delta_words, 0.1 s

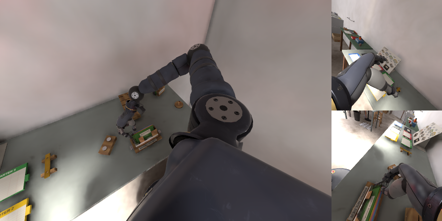R -191 542 274, 14 97 -22, -86 2 -51, 18, tips 15 29 124, 24 62 126, 6 62 125, -10 40 60, -20 39 55. L -477 202 -243, -22 43 88, 97 17 15, 96, tips 15 12 123, 21 -106 124, 4 -106 125, -13 -107 122, -28 -104 102. Base. Head -57 52. Camera 1490, 0 78 62, 100 0 0

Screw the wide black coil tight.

R right 1 tipaway 2 cw 13 tipright 3 close 14t501507499i499495498m500497499r500501499l500501498 L right 0 B500500500 E501500
